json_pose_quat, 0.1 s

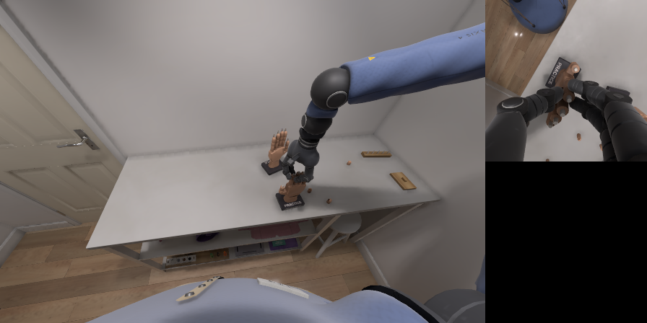R 534 -195 1080, 1 0 -100, 76 64 1, 6, tips 0 -15 177, 15 12 178, -15 16 178. Base. Camera 135 -3 1608, 67 3 -75, 4 -100 0
{"arm": {"position": [0.534, -0.195, 1.080], "rotation": [0.005, 0.421, 0.907, 0.003], "gripper": 0.006, "thumb": [0.000, -0.015, 0.177], "index": [0.015, 0.012, 0.178], "middle": [-0.015, 0.016, 0.178]}, "base": [0.000, 0.000, 0.000]}

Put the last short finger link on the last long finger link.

{"arm": {"position": [0.534, -0.194, 1.080], "gripper": 0.007, "thumb": [0.000, -0.016, 0.177], "index": [0.015, 0.013, 0.178], "middle": [-0.015, 0.017, 0.178]}}
